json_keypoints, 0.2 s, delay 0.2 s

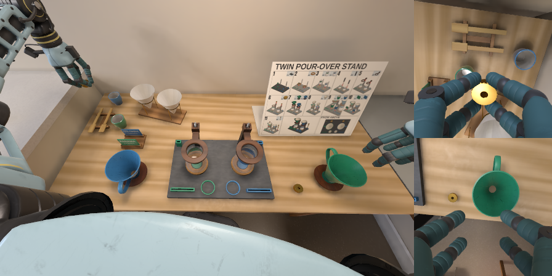R 362 -380 1020, 0 0 -100, 30 -95 0, 40, tips 19 -28 131, 19 28 131, -19 29 131, -19 -28 131. L 491 563 991, 0 0 -100, 95 30 0, 4, tips 19 11 131, 19 -10 131, -19 -10 131, -19 10 131. Base. Head 12 57. Camera 126 15 1338, 52 11 -85, 20 -98 0
{"right": {"points": [362.1, -379.8, 1140.1, 353.3, -351.1, 1020.1, 371.2, -408.0, 1020.0], "thumb": [18.6, -27.9, 131.0], "index": [18.6, 27.9, 131.1], "middle": [-18.6, 28.6, 130.8], "ring": [-18.6, -28.1, 130.9]}, "left": {"points": [491.8, 562.9, 1111.3, 502.8, 566.8, 991.3, 479.6, 559.4, 991.4], "thumb": [18.7, 10.8, 131.1], "index": [18.6, -9.8, 131.2], "middle": [-18.6, -9.5, 130.7], "ring": [-18.6, 10.1, 131.1]}, "base": [0.0, 0.0, 0.000], "head": [0.202, 1.001]}

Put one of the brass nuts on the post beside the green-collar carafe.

{"right": {"points": [360.3, -379.7, 1140.6, 351.7, -351.0, 1020.6, 369.7, -408.1, 1020.5], "index": [18.6, 28.0, 131.1], "ring": [-18.6, -28.2, 130.9]}, "left": {"points": [489.4, 562.7, 1112.1, 500.5, 566.3, 992.1, 478.0, 559.2, 992.1], "thumb": [18.5, 10.7, 131.0], "index": [18.6, -9.6, 131.2], "middle": [-18.6, -8.8, 130.8], "ring": [-18.6, 9.7, 131.0]}, "base": [-72.6, -18.2, 0.173]}
